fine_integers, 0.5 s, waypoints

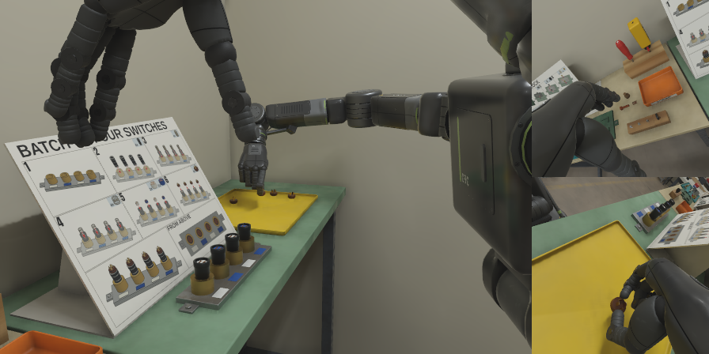R 494 -438 41, 0 0 -100, -9 100 0, 8, tips 18 30 106, 18 63 108, 6 44 68, -10 40 60, -21 40 55. L 439 369 311, 0 0 -100, -100 0 0, 96, tips 15 12 123, 21 -106 124, 4 -106 125, -13 -107 122, -28 -104 102. Base. Camera 325 672 343, 13 -97 -22, -99 -13 -2
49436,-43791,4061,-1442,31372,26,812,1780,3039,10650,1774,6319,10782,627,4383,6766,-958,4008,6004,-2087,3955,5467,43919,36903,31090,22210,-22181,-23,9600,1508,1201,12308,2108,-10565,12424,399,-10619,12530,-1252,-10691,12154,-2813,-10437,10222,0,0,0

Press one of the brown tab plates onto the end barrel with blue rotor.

48979,-34189,8914,2446,31327,19,0,1756,3438,10467,1822,5922,10593,628,4487,6466,-1048,4226,5737,-2096,4055,5232,43932,36898,31108,22204,-22183,-15,9600,1508,1201,12308,2108,-10565,12424,399,-10619,12530,-1252,-10691,12154,-2813,-10437,10222,17,16,5
